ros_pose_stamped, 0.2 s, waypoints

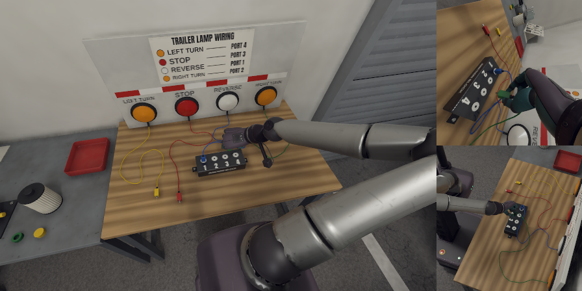R 472 -8 153, 55 -2 -84, 4 100 0, 4, tips 16 34 124, 15 61 125, 6 45 63, -10 43 56, -22 42 51. Base. Camera 15 137 759, 60 -13 -79, -21 -98 0
pose: {position: {x: 0.4724, y: -0.0077, z: 0.1529}, orientation: {x: 0.017, y: 0.958, z: -0.008, w: 0.287}}
gripper: {position: 0.0037}
thumb: {thumb_x: 0.0156, thumb_y: 0.0341, thumb_z: 0.1242}
index: {index_x: 0.0155, index_y: 0.0608, index_z: 0.1253}
middle: {middle_x: 0.0062, middle_y: 0.0448, middle_z: 0.0630}
ring: {ring_x: -0.0100, ring_y: 0.0431, ring_z: 0.0559}
little: {little_x: -0.0219, little_y: 0.0419, little_z: 0.0511}
base: {forward: 0.0000, left: 0.0000, turn_left: 0.000}

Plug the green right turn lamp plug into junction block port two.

pose: {position: {x: 0.4825, y: 0.0217, z: 0.1438}, orientation: {x: 0.017, y: 0.925, z: -0.007, w: 0.381}}
gripper: {position: 0.0000}
thumb: {thumb_x: 0.0182, thumb_y: 0.0585, thumb_z: 0.1139}
index: {index_x: 0.0203, index_y: 0.0361, index_z: 0.1144}
middle: {middle_x: 0.0061, middle_y: 0.0442, middle_z: 0.0632}
ring: {ring_x: -0.0103, ring_y: 0.0425, ring_z: 0.0560}
little: {little_x: -0.0214, little_y: 0.0415, little_z: 0.0512}
base: {forward: 0.0000, left: 0.0001, turn_left: 0.000}
